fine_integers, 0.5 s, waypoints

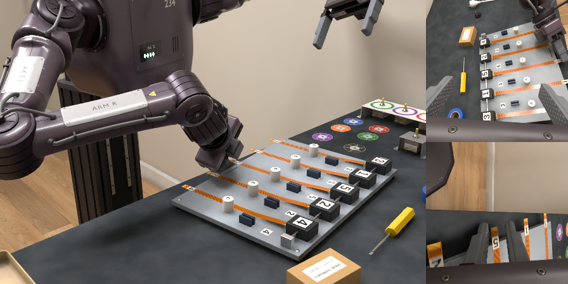R 332 -8 29, -24 70 -67, 3 70 72, 21. L 499 145 283, 10 -75 -65, -92 19 -36, 110. Camera 916 -790 485, -58 71 -39, 79 62 -3
33225,-834,2925,938,-26703,-11349,2066,49898,14534,28259,14589,-20986,10417,11000

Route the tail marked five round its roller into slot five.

33280,-654,2795,934,-26707,-11345,0,49894,14540,28261,14588,-20995,10425,11000
